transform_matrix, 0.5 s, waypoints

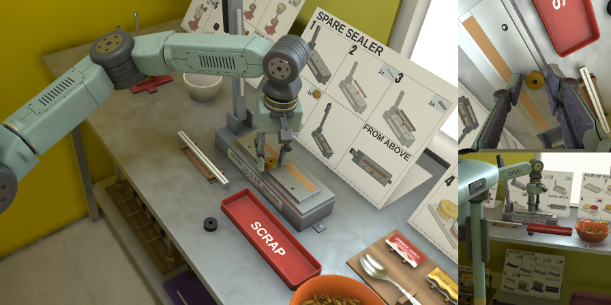R 768 -185 878, 0 0 -100, -89 45 0, 35. Camera 275 -727 1574, 42 59 -69, 84 -54 5
matrix: -0.452 -0.892 0.001 0.768 -0.892 0.452 -0.002 -0.185 0.002 -0.002 -1.000 0.878; gripper: 0.035

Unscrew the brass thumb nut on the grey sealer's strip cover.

matrix: -1.000 0.020 -0.001 0.768 0.020 1.000 -0.004 -0.185 0.001 -0.004 -1.000 0.877
